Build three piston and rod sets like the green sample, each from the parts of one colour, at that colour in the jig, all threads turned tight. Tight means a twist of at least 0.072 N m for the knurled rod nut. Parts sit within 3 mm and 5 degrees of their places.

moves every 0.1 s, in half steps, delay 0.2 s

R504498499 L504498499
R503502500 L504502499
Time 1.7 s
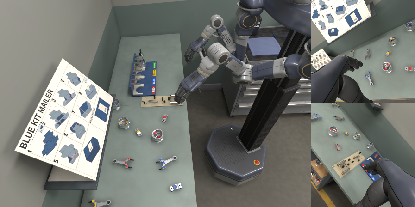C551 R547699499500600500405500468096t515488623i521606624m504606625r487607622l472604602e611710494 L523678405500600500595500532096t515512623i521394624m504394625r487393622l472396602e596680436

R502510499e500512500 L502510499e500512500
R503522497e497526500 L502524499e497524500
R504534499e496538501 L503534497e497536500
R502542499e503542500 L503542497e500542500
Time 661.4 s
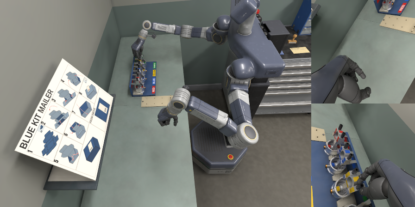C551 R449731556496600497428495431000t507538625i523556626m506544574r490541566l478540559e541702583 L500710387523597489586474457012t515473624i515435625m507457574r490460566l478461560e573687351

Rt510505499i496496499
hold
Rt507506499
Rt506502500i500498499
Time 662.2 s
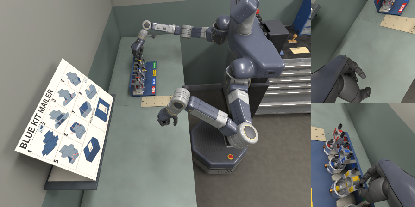C551 R449731557496600497428495431002t512535625i516559626m506544574r490541566l478540559e541702583 L500710387523597489586474457012t515473624i515435625m507457574r490460566l478461560e573687351

Rt499499500i500501500
hold
Rt500500499
Rt500500499m500499500
Rr500499500l500499500
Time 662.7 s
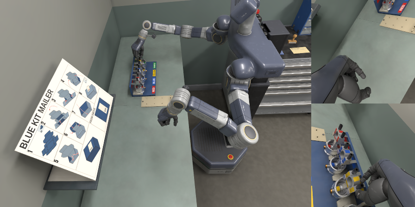C551 R449731556497600497428495431008t516531624i515564626m506544574r490541566l478540559e541702583 L500710387523597489586474457012t515473624i515435625m507457574r490460566l478461560e573687351

hold
R503484500
R503462500
R503448500
R504446502
R504462502
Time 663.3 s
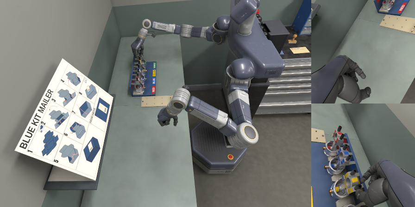C551 R449727556496600497428495431008t516530624i515564626m506544574r490540566l478539559e541700583 L500710387523597489586474457012t515473624i515435625m507457574r490460566l478461560e573687351

R503484500
hold
hold
hold
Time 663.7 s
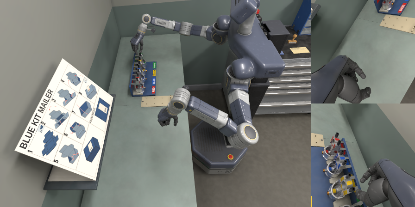C551 R449720557496600497428495431008t516530624i515564626m506544574r490540566l478539559e540696583 L500710387523597489586474457012t515473624i515435625m507457574r490460566l478461560e573687351

hold
Rt499497501i500503501m500500502
Rt499488502i500512502m499502515
Rt499473502i502522502m498519539
Rt500467500i506534499m497548547
Rt501470497i507528497m499557534
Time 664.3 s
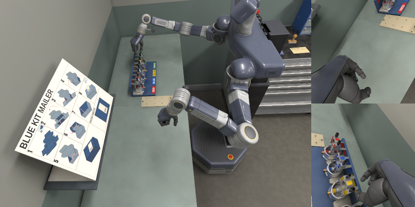C551 R449720557497600497428495431019t515524625i515571627m506544583r490540566l478539559e540696583 L500710387523597489586474457012t515473624i515435625m507457574r490460566l478461560e573687351

Rt501482497i506518497m502544513
Rt500491498i503507498m503520501
Rt500496499m502508499
hold
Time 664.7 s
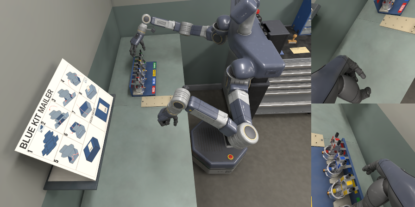C551 R449720557497600497428495431096t515490624i523601626m505602626r490540566l478539559e540696583 L500710387523597489586474457012t515473624i515435625m507457574r490460566l478461560e573687351

hold
R501522502505496496500t500501501i500498501m500498500
R501546502508492493500t500510501i500490501m500490500e491502489
R501552502t500512501i500489501m500488500e496510493
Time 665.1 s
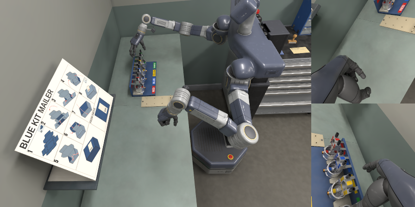C551 R449720557497600497428496431096t515488623i523605624m506606625r490540566l478539559e540696583 L500710387523597489586474457012t515473624i515435625m507457574r490460566l478461560e573687351

R501544502t500514501i501489500m500488500
R504526502500500500500i501490500m500488500
R504508502i500490500m500488500
Rt499503498i500489500m500488500
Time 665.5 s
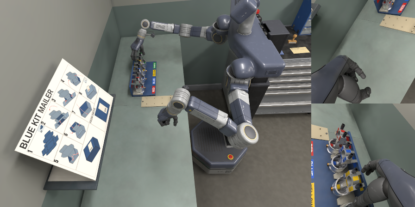C551 R449731557500600500430500428076t515502627i524592626m506593625r490540566l478539559e539699582 L500710387523597489586474457012t515473624i515435625m507457574r490460566l478461560e573687351

Rt500508499i500490499m500488500
R502498499t500511500i500489500m500488500
Rt500511500i500488500m500488500
Rt500511500i500488500m500493500
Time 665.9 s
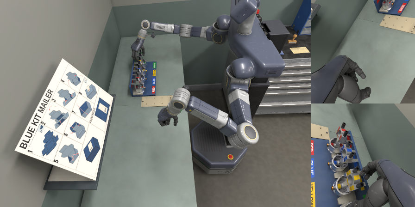C551 R449731557500600500430500428054t515509624i524578625m506577625r490540566l478539559e539700582 L500710387523597489586474457012t515473624i515435625m507457574r490460566l478461560e573687351

Rt500510500i500494500m500495500
Rt500510500i500496500m500496500
Rt500502499i500497499m500497499
Rt501511497i499492498m500492497r500501498l501501498
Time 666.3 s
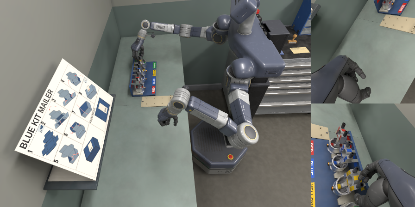C551 R449731557500600500430500428030t515522624i524567625m506568625r490540566l478539559e539699582 L500710387523597489586474457012t515473624i515435625m507457574r490460566l478461560e573687351

Rt500502500i500499500m500499500r499500500l501500500
Rt501511498i499496499m500496499r500500499l501500499
Rt499497502i500504501m500504502r500500501l500500501
Rt499501501i500497501m500497501r500500501
